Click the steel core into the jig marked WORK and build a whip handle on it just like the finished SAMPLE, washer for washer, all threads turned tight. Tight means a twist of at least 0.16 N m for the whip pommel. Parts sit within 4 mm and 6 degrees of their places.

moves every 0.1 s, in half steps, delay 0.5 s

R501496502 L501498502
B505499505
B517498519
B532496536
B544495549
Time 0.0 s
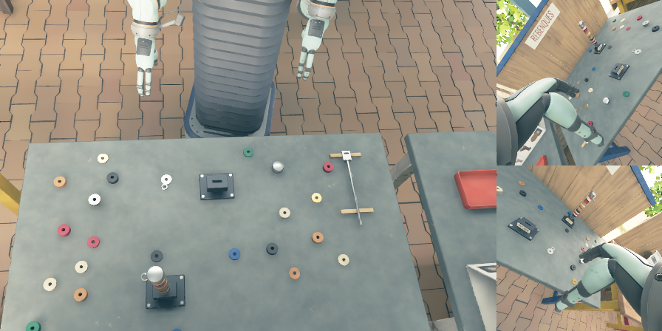C564 R455723418500600500486500401081t513490603i518589604m503590605e433713502 L552704425500600500514500599081t513510603i518411604m503410605e565718490

B550495555
B550495554
B542495545
B528497531
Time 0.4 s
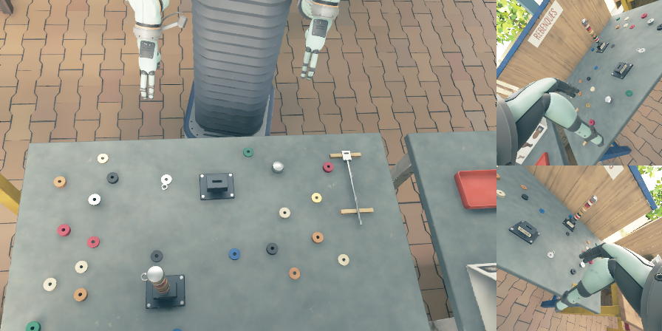C564 R460721410500600499491499400081t513490603i518589604m503590605e433712489 L556703422500600499509501600081t513510603i518411604m503410605e566718485

B512499514
hold
hold
L498496501
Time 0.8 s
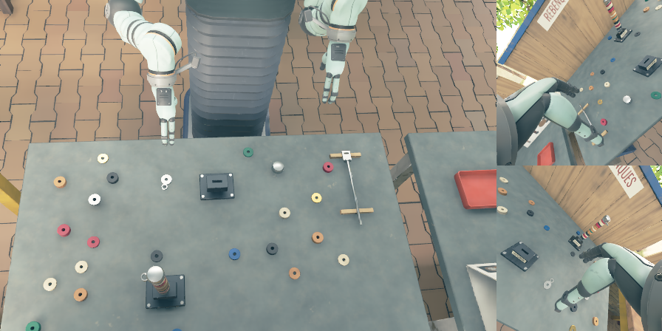C564 R474724377500600501507501400081t513490603i518589604m503590605e435712457 L567705404500600501493499600081t513510603i518411604m503410605e567718473

hold
hold
hold
hold
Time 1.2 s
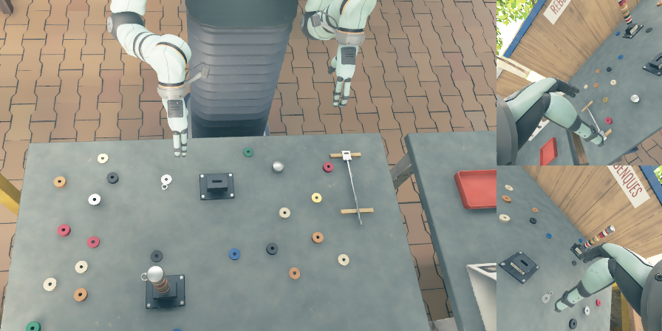C564 R477722377500600500509500400081t513490603i518589604m503590605e436713453 L570704407500600500491500600081t513510603i518411604m503410605e567718472

hold
hold
hold
R501496497 L501496497e491502491
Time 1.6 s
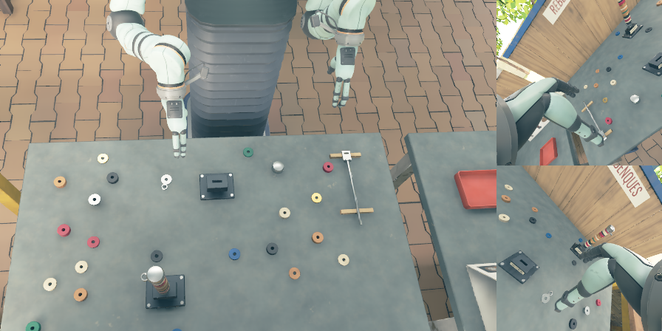C564 R477723375500600501509501400081t513490603i518589604m503590605e436712452 L570704404500600501491499600081t513510603i518411604m503410605e568718472

Re505512493 Le476508483
R501498502e507520492 L501498502e468512480
R500498504e505518493 L499498503e471510483
Re502510495 Le484504490
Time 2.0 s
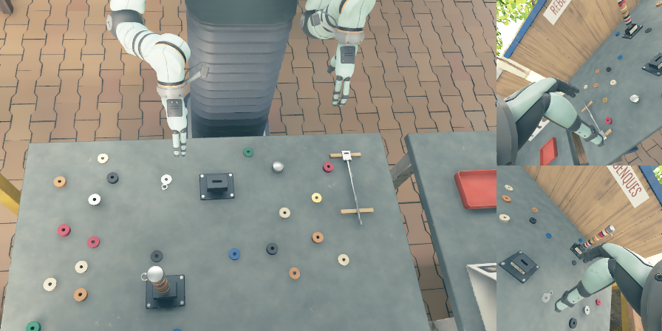C564 R477723376500600500509500400081t513490603i518589604m503590605e436713452 L570704406500600500491500600081t513510603i518411604m503410605e568718472

R499494503 L500496504
hold
hold
L501498502
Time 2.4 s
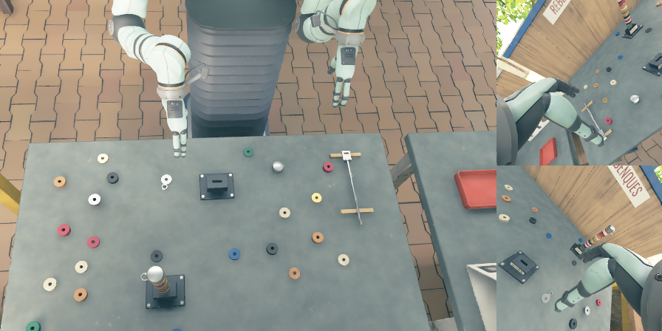C564 R477723375500600500509500400081t513490603i518589604m503590605e437716451 L570704405500600500491500600081t513510603i518411604m503410605e562720468

hold
R501504502e507508501 L499504503e513508498
R501516502e515524504 L499516503e526522498
R501528502e520540504 L501528502e529536495
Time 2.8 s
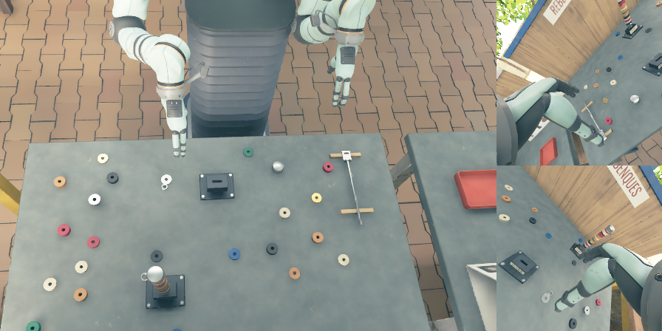C564 R477723376500600500509500400081t513490603i518589604m503590605e437716450 L570704405500600500491500600081t513510603i518411604m503410605e561720468

R501538502e520550504 L503538501e529544495
R501548502e519554506 L502548499e540550500
R501550502e516554505 L501550502e535550503
R501546502500500500500e515552504 L499546503e500548500
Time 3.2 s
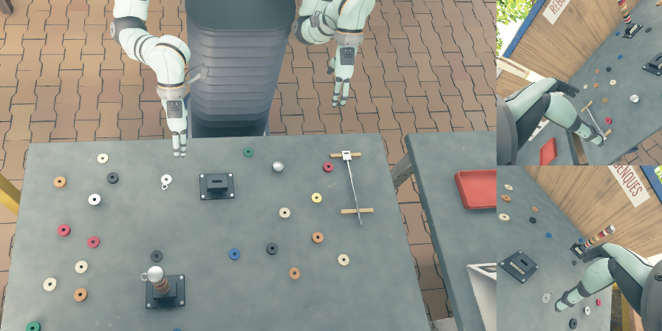C564 R477725376500600500509500400081t513490603i518589604m503590605e439718451 L570706405500600500491500600081t513510603i518411604m503410605e565722468

R499542503e516550501 L499542503501500502500e470546495
R499538503e517550498 L500542500503500501500e468544494
R499538503e517548498 L499546498e482544495
R501538502e517548498 L500550500504500500500e495546498
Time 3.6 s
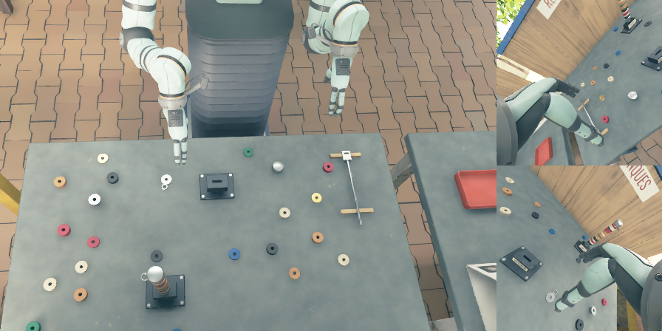C564 R477735375500600500509500400081t513490603i518589604m503590605e442730452 L570717405500600501490499600081t513510603i518411604m503410605e572733469

R501536502501500502500e517548498 L502554499504500500500e499546498
R501534502e521548496 L502552499504500500500e496546497
R501536502e521550498 L500554500504500500500e498546496
R501538502e523550502 L499556498504500500500e502548499
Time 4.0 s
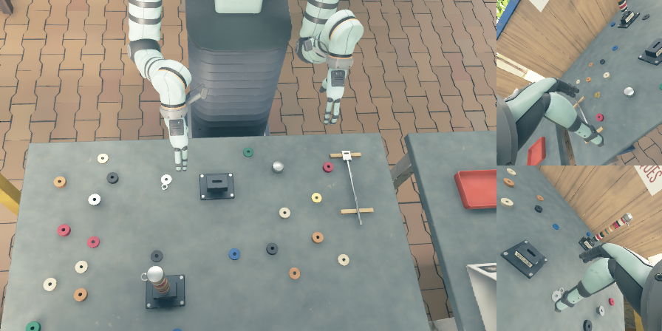C564 R477745376500600501509501400081t513490603i518589604m503590605e446741453 L570727405500600502491498600081t513510603i518411604m503410605e567743468

R499536503e525550501 L501556497504500500500e501548497
R499532503e531550500 L501554497504500500500e495546494
R501526502e540548496 L500544500504500500500e473542487
R501512502498500501500e543534497 L501526502e471530486
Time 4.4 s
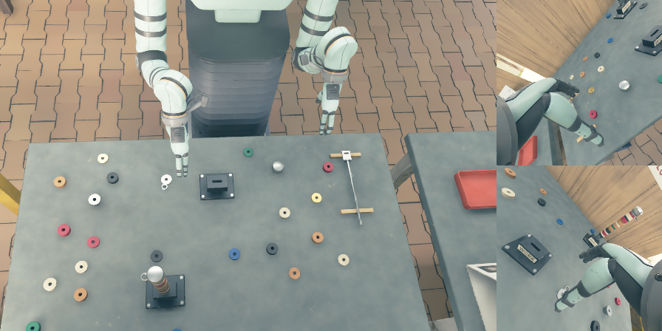C564 R477755375500600501509501400081t513490603i518589604m503590605e450752453 L570742404499600506491494599081t513510603i518411604m503410605e567753468

Re534514501 L501508502e487512493
L499498503500500500500e504500500
Le512498501
hold
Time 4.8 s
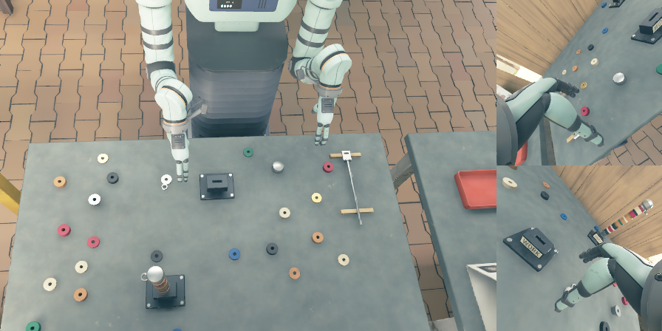C564 R477762376500600501509501400081t513490603i518589604m503590605e457763453 L570753404499600510491490599081t513510603i518411604m503410605e564763466

hold
hold
Ri499500500m500493500
Ri497500500m500474495 L499498503
